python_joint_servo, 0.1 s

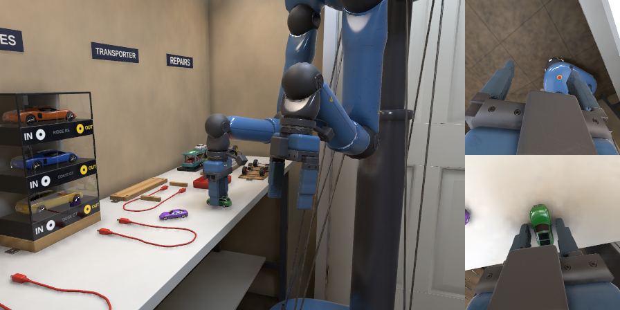R joints -35 8 92 0 -100 69, 412 17 20, 0 0 -100, -55 -83 0, 46. L joints 41 -9 133 0 -114 -24, 312 413 144, 14 11 -98, 29 -96 -7, 94. Torso joints 717. Base. Camera 508 1064 356, -13 -97 -19, -99 13 -1
right.servo_j([-0.611, 0.139, 1.597, -0.001, -1.737, 1.196])
right.gripper.move(0.046)
left.servo_j([0.707, -0.155, 2.316, 0.002, -1.984, -0.421])
left.gripper.move(0.094)
torso.move(0.717)
base.move(0.000, 0.000, 0.000)

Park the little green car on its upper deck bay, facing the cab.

right.servo_j([-0.611, 0.139, 1.596, -0.001, -1.736, 1.196])
right.gripper.move(0.024)
